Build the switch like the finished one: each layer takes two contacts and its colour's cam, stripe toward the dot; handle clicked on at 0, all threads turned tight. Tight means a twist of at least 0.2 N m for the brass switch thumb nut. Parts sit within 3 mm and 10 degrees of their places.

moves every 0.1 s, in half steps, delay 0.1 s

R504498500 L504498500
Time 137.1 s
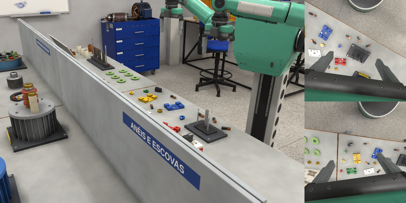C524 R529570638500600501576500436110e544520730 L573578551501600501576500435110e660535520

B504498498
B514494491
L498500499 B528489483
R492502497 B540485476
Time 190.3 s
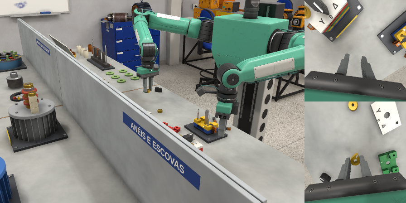C524 R503636594500600500417500444023e488555682 L567629467500600501525499597030e656551483

R582474403500516500500 L495510427497442501500
R580470402498516499500e512480379 L498518458499462502500
R583470401498518499500e520478377 L501514484500482500500
R583470401498518499500e528480380 L501504498498494499500
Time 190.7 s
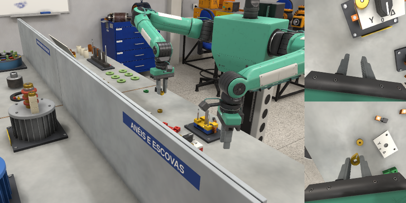C524 R520630572500600501411500454023e490550656 L566632456500600501494499600030e653553483

R582472403498516499500
R580472402498516499500 L501498503
R582472403500516500500
R582472403500516500500
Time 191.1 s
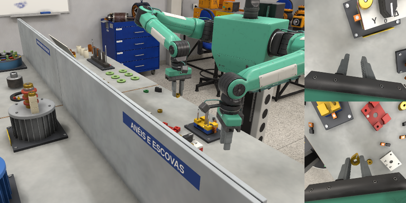C524 R537625550500600501406500466023e498547631 L566632456500600500494500600030e653553483

R582472403497516501500e563490395
R579476404497516501500e570492400
R576480409498512499500
R568492420498510499500
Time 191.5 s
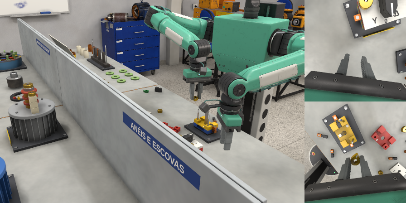C524 R554620529500600501403500476023e513545610 L566632456500600500494500600030e653553483

R547506442
R526516467499504502500
R510512488
R503504499498500499500 L500496504
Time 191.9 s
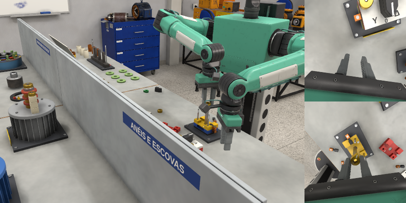C524 R562622520499600501402499480023e521548601 L566632456500600500494500600030e653553483

hold
hold
hold
hold
R500498504
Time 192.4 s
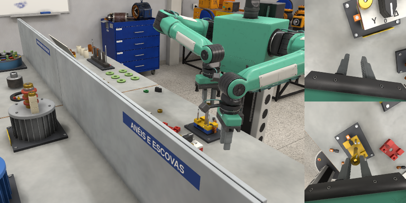C524 R561622520500600500402500480023e520548602 L566632456500600500494500600030e653553483

R497498505 L498496506
R497498505
hold
L501498503
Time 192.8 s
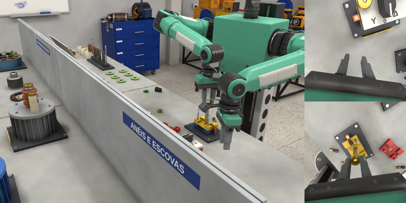C524 R561622520500600500402500480023e520548602 L566632457500600500494500600030e653553483

hold
R501504503
R501514503
R501522503
R501522503
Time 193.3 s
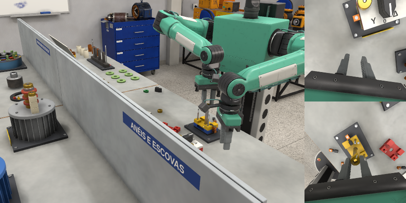C524 R561625520500600500402500480023e520550601 L566632457500600500494500600030e653553483

R501526503
R501532503
R501540503
R499546502
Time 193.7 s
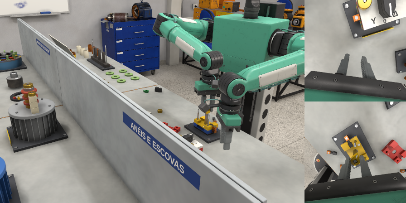C524 R561631520500600500402500480023e520554600 L566632457500600500494500600030e653553483

R501548503
R501544503
R501534503
R501522503
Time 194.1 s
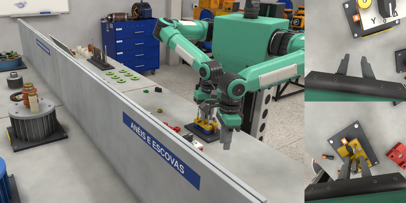C524 R561641520500600500402500480023e520559599 L566632456500600500494500600030e653553483

R501508503500500500510
R501500503500500500509
hold
hold
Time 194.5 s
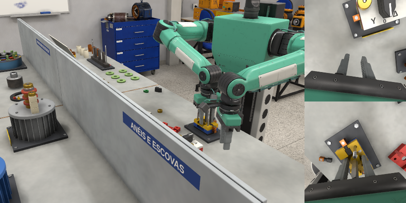C524 R561644520500600500402500480032e520560599 L566632457500600500494500600030e653553483

R501488503 L500492504
R501470503 L496482509
R501440503 L488476523
R501412503 L477476542
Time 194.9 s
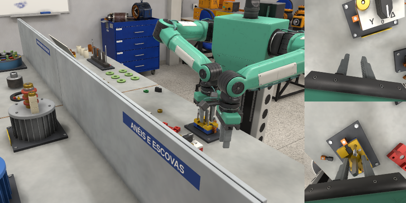C524 R561637520500600500402500480032e520557600 L565629458500600500494500600030e652552483

R493404510e499444516 L465484561
R480412520500498500500e489450524 L455492573
R456436536500488500500 L451500580
R428464556500474500500 L448506583
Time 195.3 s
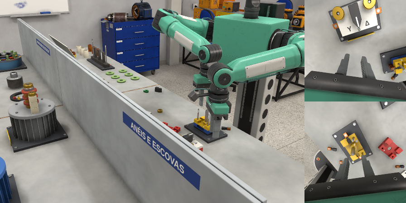C524 R557620524500600500403500476032e516546606 L556628472500600500494500600030e646550485

R408490572500458500507 L448510583
R404508578500444500500 L448508583e445498519
R403518580500434500517 L448508583e443496522
R403520580499430502500 L451508583e440500523
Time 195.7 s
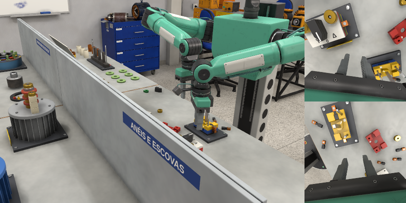C524 R537620539500600500419500441055e502548624 L545630490500600500494500600030e634549489

R403520580499430502517 L451508583e439504525
R403520580502430501500 L449508582e437506528
R404520578502430501516 L449510582e437508531
R404520578502430501500 L449510582e438508534
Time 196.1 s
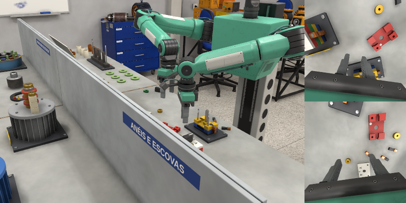C524 R516625556500600500459500409088e492553645 L534632507500600500494500600030e622549494

R401522579500430500517 L451508583
R404520578500430500500 L451508583
R405520577499430502505e487520580 L452510581
R406520575501430503500e492516576 L452510581
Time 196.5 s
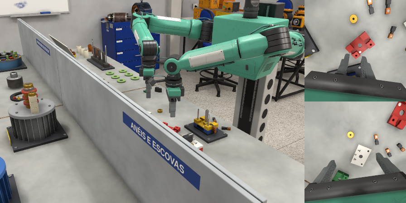C524 R495630573500600499509499400110e487558665 L523635524501600500494500600030e609550503

R405518577501430503500e494520568 L452510578
R405522577502432501500e497524567 L453514577
R410526573500438500500e500522559 L459518571
R420530565500446500500e501522546 L466522559
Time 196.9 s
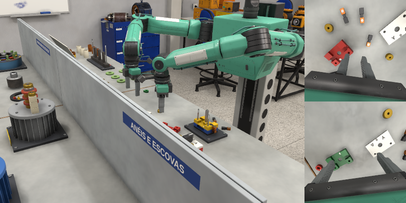C524 R474635589501600499556499417110e487562680 L512638541501600499494501600030e596554513

R439530551501460503500e500522529 L477522540
R462530530501476503500e500520512 L489522521
R485522512e499508497 L497514508
R497510505502496501500e499506494
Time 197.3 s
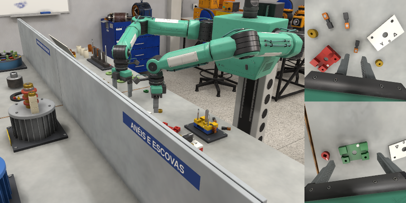C524 R465642597501600500571499430110e487566685 L508643547501600499494501600030e592557518

hold
hold
hold
hold
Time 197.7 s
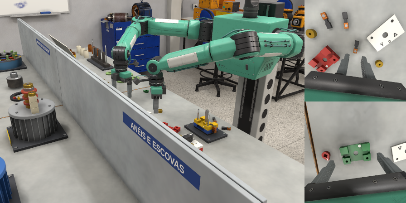C524 R464642597500600500572500430110e487566685 L508643547500600500494500600030e592557518

R504498498
R505496496 L504498498
R505496496
L504498498
hold
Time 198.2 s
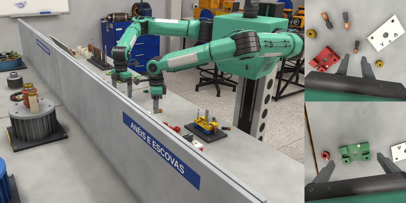C524 R465642597500600500572500430110e487566685 L509643547500600500494500600030e592557517

hold
L502514501
L502528501
L503540499
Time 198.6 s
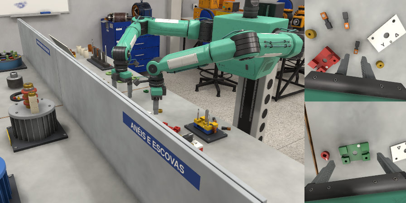C524 R465642597500600500572500430110e487566685 L509646547500600500494500600030e591559518

L503540499
L504532500
L503520499501500503469
L503508499
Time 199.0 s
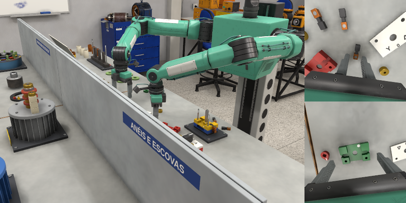C524 R465642597500600500572500430110e487566685 L509653547500600500494500600024e591563518

L503502499500500500500
hold
L502496501
L504482500
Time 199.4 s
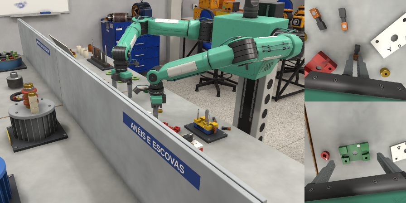C524 R465642597500600500572500430110e487566685 L509654547500600500494500600010e591563518

L511466498500496500500
L526452493500480500500
L540446490500462500500
L553442484502440501500
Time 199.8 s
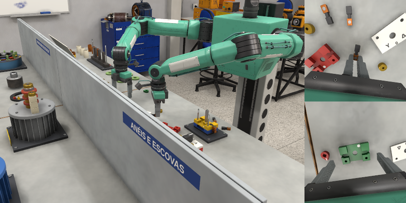C524 R465642597500600500572500430110e487566685 L513645545500600499480501598010e595556514

L565442480502420501500e546438470
L571444479500410500500
L572446480501410498500
L574448479501410498500
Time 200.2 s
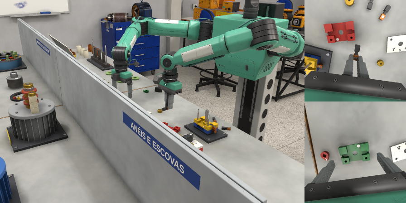C524 R465642597500600500572500430110e487566685 L527633541499600500427500568010e606542508

L576450478500408500500
L576452478500408500500e561436487
L575454477501408498500
L571466479501408498500
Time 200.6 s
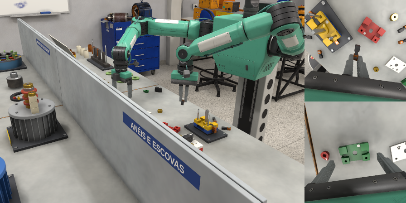C524 R465642597500600500572500430110e487566685 L542623536500600500400500507010e620528504

L565482480500412500500
R503498499 L553504484500424500500
L541526488500442500500
L524550492500466500500
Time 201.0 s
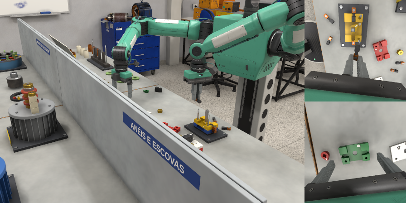C524 R465642597500600500572500430110e487566685 L554624533500600500412500453010e628522503

L509562497
L504558500500498500500
L503542499
L503522499
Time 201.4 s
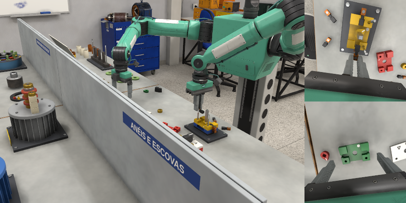C524 R465642596500600500572500430110e487566685 L555636533501600500415500448010e625526502

Le492504502
hold
hold
hold
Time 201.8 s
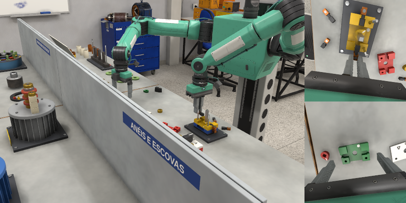C524 R465642597500600500572500430110e487566685 L555637533500600500415500448010e624526503

hold
R502512501 L502508501
R502526501 L503518502500502500500
R502538501 L503526499
R502540501 L503526499
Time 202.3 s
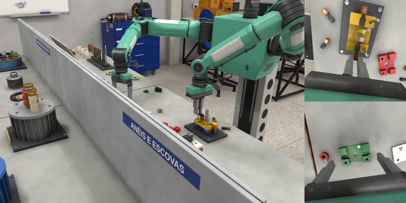C524 R465646597500600500572500430110e486568684 L555639533501600499414500449010e622528503

R502532501 L503522499
R503520499499500502460 L503512499501500503512
R503506499499500502460 L503504499
R504500500500500500460 L504500500500500500500
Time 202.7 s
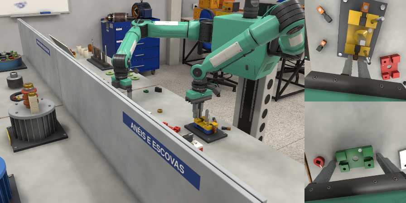C524 R464653597500600500572500430089e486571684 L555643533500600500414500449022e622530502

R504498500500500500490
R503496499500500500490 L502496501
R507480497500500500490 L502482501
R517460489e499482490 L503462499
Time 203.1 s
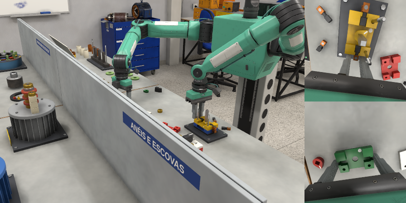C524 R465652597500600500572500430089e486570684 L555643533500600500414500449022e622529502

R545448467500502500500e499472476 L503432499
R574446445 L504412498
R594454432500504500500 L509414489500504500500
R601460425500506500500 L514428475500510500500
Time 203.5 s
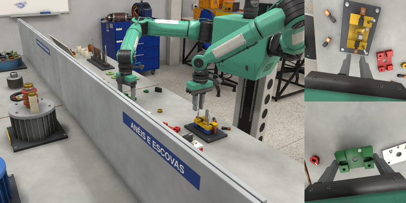C524 R475642588500600500571500430089e486565677 L555628532500600500414500449022e629522503

R605466423500508500500 L523452453500530500500e552510467
R605468423501508498500 L529470433500552500503e563540448
R606468421501508498500 L536490419501572498500e564550449
R606468421500508500500 L538502412498586499505
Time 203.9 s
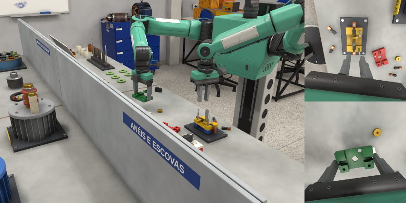C524 R497636572500600500567500425089e487561660 L559619521500600500403500475025e643527494

R605466423498508499500 L537506414498592499500
R603468426498508499500e527482403 L537508417500590500500
R603470426498508499500e534482400 L537512417500590500500
R604470424500508500500e540480402 L537512414497592501504
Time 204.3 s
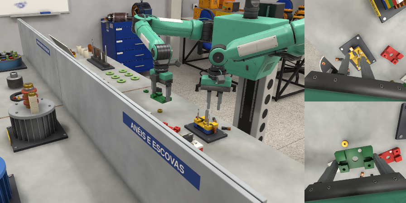C524 R519629555500600500562500421089e493557640 L567621502500600501408500540027e656536487

R604468424500508500500 L537512417498592499500
R604468424500508500500 L537512417498592499500
R603470426498508499500 L536516419498592499500e534532488
R600472427498508499500 L533518424500590500500e527528491
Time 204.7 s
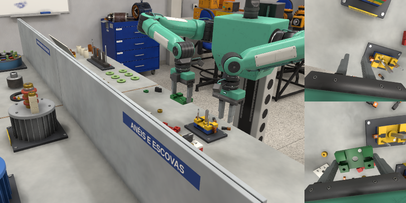C524 R541623538500600501557501418089e504553619 L575624484500600500453500588031e666544484

R598476430498506499500 L528520435500584500500
R589486436500506500500 L521522449497574501500
R563504455 L512522470497552501500
R537516476497502501500 L506518487498530499500
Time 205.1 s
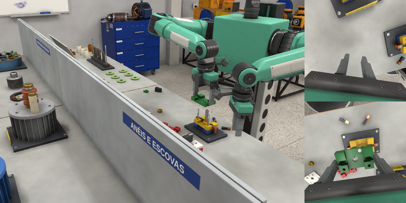C524 R561619523500600501553501415089e517553603 L581630470500600500509500600031e670549482

R513512494 L501510498
hold
L501498503500500500500
hold
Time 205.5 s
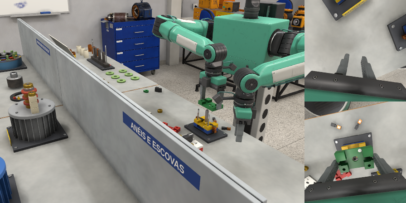C524 R564622521500600500552500415089e518554602 L581632469500600500518500598031e670550482

hold
hold
hold
R498498503 L498496506
R497498505 L497496508
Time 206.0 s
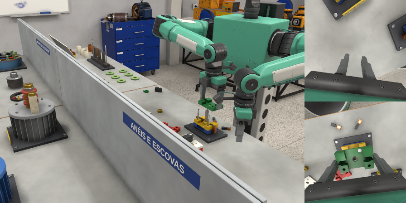C524 R564622521500600500552500415089e518554602 L581632469500600500518500598031e670550482

hold
R500498504
hold
hold
R493502500499500497500
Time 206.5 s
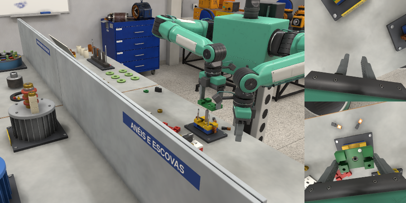C524 R564622521500600500552500415089e518554602 L581632470500600500518500598031e669550482

R487508499497500493500
R487510499497500493500
R491510499
R496508500
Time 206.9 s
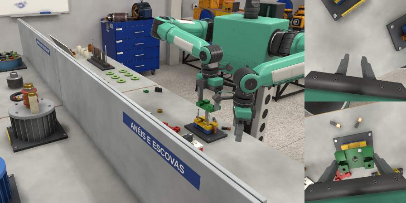C524 R561624520503600499552497415089e516557603 L581632470500600500518500598031e669550482

R499510502
R500512504
R500518504
R499530502
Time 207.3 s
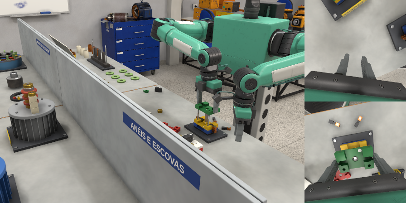C524 R561627520503600499552497415089e516559603 L581632470500600500518500598031e669550482

R499542502
R501548503499500502500
R501546503500500504500
R501532503501500506500
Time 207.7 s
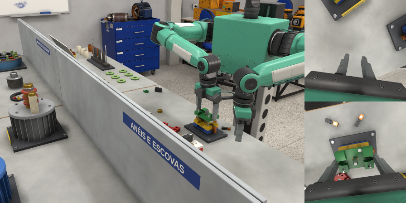C524 R561636520502600498553497415089e516564602 L581632470500600500518500598031e669550482

R501516503501500506512
R501504503
hold
R501498503
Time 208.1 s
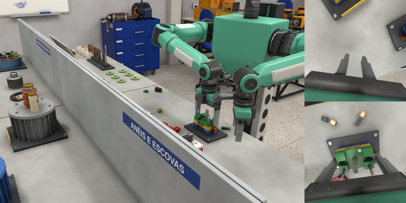C524 R561640520499600499553500415101e517564601 L581632470500600500518500598031e669550482

R501494503
R501480503e505486496
R501460503 L501496506
R498436503 L502486511
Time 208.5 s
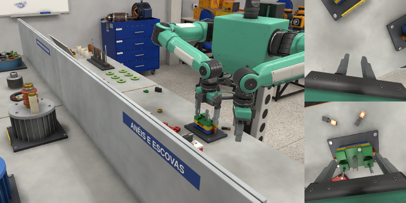C524 R561636520500600499553500415101e518561601 L581632470500600500518500598031e669550482

R486422503 L502478518
R459434504 L507480538
R426458504500500500485 L511488560
R400488504 L513498580e508490503
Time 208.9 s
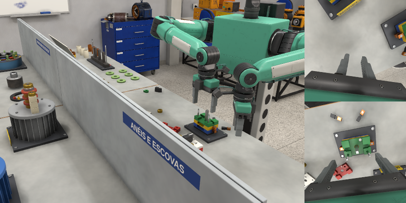C524 R552623520499600499553500415095e514555605 L582629477500600500517500598031e672549482

R385508504500498500470 L512506591e503490502
R380522505 L516514596e499494502
R381528504500500500477 L519518596500500500500
R381530504500500500500 L517518595
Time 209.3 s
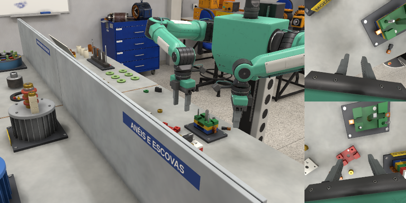C524 R527627521500600500553500415044e508560612 L585631497500600500518500598031e673547483

R381530504500498500488 L516518594
R380530505 L515522595
R382532505 L515526591e467498500
R392536504 L514530578
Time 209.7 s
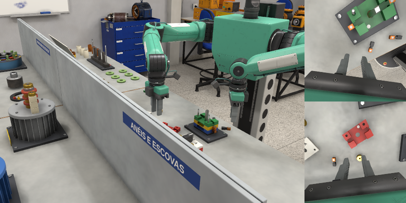C524 R502634521501600500554500416032e505566614 L589636516500600500518500598031e668547483

R410538503 L510530561
R440536501 L508528539
R468530501 L506522520
R489518502 L503512509
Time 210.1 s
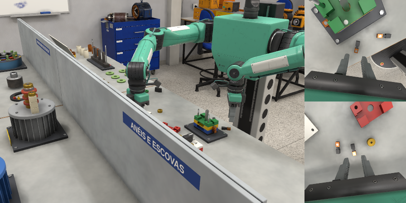C524 R487642521501600500554500416032e507572612 L590643525500600500518500598031e663549483

hold
hold
hold
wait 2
R503496502 L500498500
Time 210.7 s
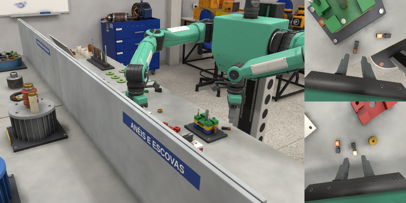C524 R487643522500600500554500416032e507573612 L590643526500600500518500598031e663549482

hold
R503498502
hold
hold
hold
